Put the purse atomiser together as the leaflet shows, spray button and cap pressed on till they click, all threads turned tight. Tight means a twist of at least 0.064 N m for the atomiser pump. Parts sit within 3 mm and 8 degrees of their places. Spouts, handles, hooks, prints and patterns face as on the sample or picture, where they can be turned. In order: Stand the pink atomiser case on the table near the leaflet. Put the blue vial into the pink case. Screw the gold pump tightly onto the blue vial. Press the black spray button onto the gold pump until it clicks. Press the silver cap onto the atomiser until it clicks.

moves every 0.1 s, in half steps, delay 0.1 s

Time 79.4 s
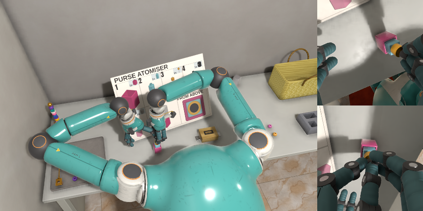C547 R495734416500600494545494411004t500488645i512507645m488512647e560684456 L480737415533594499594467495104t500563645i512443647m488442647e397686375

Lt500488502
L496514499
Rt500502500i500501501m500493497 L494516499t500487502
R498502501t500501500i500502501m500494498 L492518498t500486503
L494522499
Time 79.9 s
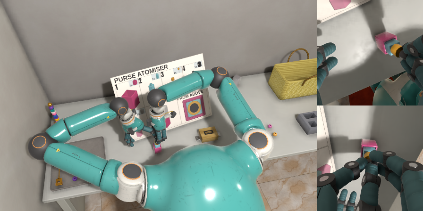C547 R495734416500600494545494411005t500488645i512507645m488512647e560684456 L479737415534594499594466495103t500563644i512443647m488442647e397686374

R500502502 L495522497t500484503
Rm500495498 L497518497
Lt500484503
R500500502t500504498i500499499m500493497 Lt500483503
Lt500482502
Rt500505498i500498499m500492497 Lt500482502
L499506498t500482502
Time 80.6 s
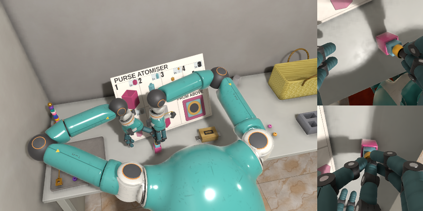C547 R495735416500600494545494411005t500487645i512508645m488512647e560684456 L479738415535594499594465495102t500562645i512443647m488442647e397686374

R500500502 L500494498t500481502
L502486500
R502502500 L502484500
L498486501t500493500
Rt500504499m500494498 L493488503t500504500
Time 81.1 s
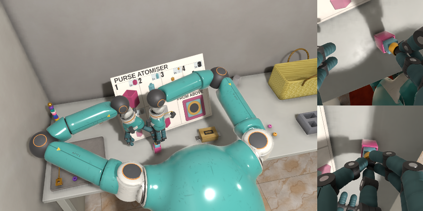C547 R495735416500600494545494411004t500488645i512507645m488511647e560684456 L480735415532595498595468495086t500546647i512443647m488442647e398685376

Rt500501500m500498499 L481492502t500513499
R500500500t500499500i500501500m500501500 L467494501t500513499
Rt500498500i500503500m500502500 L459496501t500510499
Rt500496500i500504500m500503500 L458498503t500505499
R500500500t500495500i500505500m500504500 L475500502
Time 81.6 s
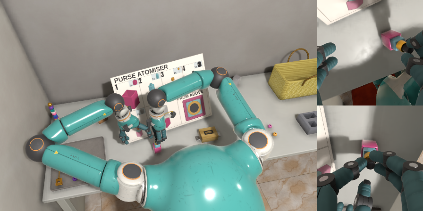C547 R495735416500600494545494411007t500486645i512508645m488513647e560684456 L473733415531595499595469495097t500557646i512443647m488442647e396684370

Rt500494500i500509501m500507500 L492500500
Ri500509502
Rt500497500
R500496500t500497500i500506501m500503500 L498498500t500494500i500504500m500504500
R505476505500502500500t500489500i500512500m500510499 L484488500t500487500i500512500m500512500
